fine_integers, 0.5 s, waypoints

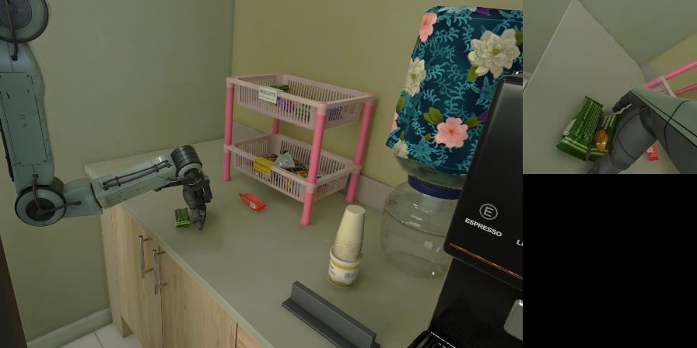R 475 -114 24, 17 -18 -97, 73 68 0, 83, tips 20 -13 147, 20 125 148, 8 52 90, -13 48 80. Base. Camera -292 -818 632, 77 49 -40, 56 -82 8
47542,-11382,2398,11595,26643,-1496,8258,1985,-1324,14708,1996,12488,14814,772,5201,8950,-1347,4845,7961,0,0,0

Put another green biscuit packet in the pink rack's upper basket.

47504,-11383,2138,11589,26624,-1500,6809,1985,-224,14908,1996,11388,15014,773,5202,8961,-1346,4847,7902,-1,0,-2
